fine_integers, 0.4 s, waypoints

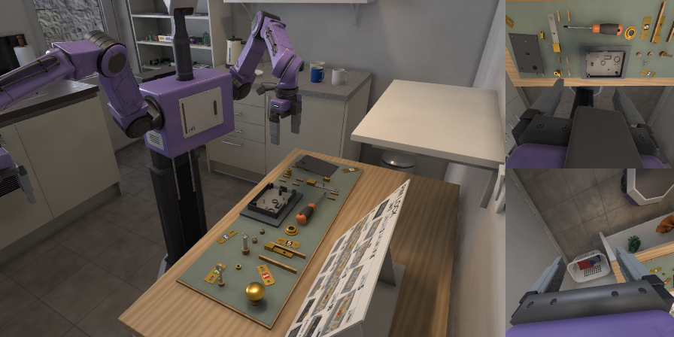R 271 -675 271, 0 0 -100, 0 100 0, 94. L 489 33 253, 0 0 -100, 0 -100 0, 94. Base. Camera 1052 -730 679, -59 64 -50, 74 67 -3
27147,-67459,27076,10,-31402,-1,9400,48920,3348,25287,31415,6,-16,9400,0,0,0

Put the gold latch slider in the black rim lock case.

26979,-67492,27098,6,-31418,-1,9400,48794,3324,25343,31416,4,6,9400,6989,-31,-95
